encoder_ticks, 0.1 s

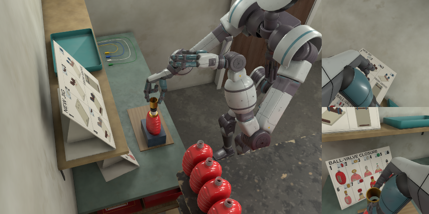R joints 57 17 -34 118 6 -104 87, 733 -31 1101, 34 41 -84, 76 -65 0, 22, tips 22 28 153, 23 85 155, 9 56 79. L joints 53 18 -22 141 5 -72 94, 634 24 1382, 61 -78 -14, -77 -54 -35, 119, tips 21 14 152, 30 -130 154, 6 -130 154. Torso joints 516. Base. Camera 1239 911 2188, -34 -59 -73, -88 48 3
2696,2236,1662,3389,2118,869,3042,22,22,28,153,23,85,155,9,56,79,2650,2250,1803,3650,2108,1230,3118,119,21,14,152,30,-130,154,6,-130,154,516,0,0,2048

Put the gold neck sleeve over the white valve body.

2693,2237,1661,3389,2116,872,3042,7,23,40,151,25,73,153,9,56,79,2650,2249,1803,3650,2108,1230,3117,119,21,13,152,30,-130,154,6,-130,154,516,0,0,2048
